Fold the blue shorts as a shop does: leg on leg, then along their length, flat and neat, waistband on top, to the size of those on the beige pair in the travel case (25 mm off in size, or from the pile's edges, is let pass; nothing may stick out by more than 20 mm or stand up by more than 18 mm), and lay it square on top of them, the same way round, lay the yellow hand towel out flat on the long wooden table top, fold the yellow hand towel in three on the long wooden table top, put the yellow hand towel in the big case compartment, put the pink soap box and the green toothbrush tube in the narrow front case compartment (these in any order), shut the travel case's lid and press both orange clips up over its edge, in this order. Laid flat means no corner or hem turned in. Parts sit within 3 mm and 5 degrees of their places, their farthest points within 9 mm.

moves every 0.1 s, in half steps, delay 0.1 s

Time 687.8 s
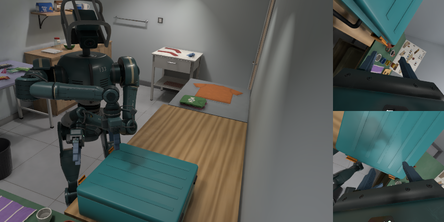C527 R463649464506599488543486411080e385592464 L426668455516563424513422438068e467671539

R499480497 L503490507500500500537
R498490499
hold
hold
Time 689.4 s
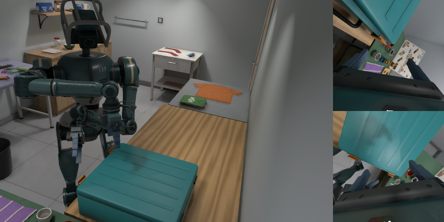C527 R462645464506599488543486411110e383590465 L425667456516563424513422438110e466670539

B474475499
B470470500
B467466499
B465464499
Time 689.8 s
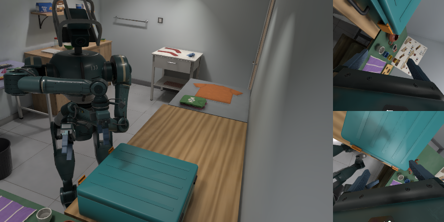C527 R448645468506599488542486410110e370590470 L411666461515563424513422438110e453670543

B464464499
B466466499
B468469499
B472472499
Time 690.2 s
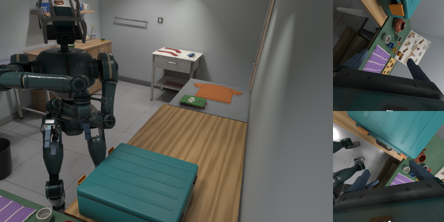C527 R428645475506599488542486410110e350590477 L391666468515563424512422438110e433670550

B477476499
B483482500
B489489500
hold
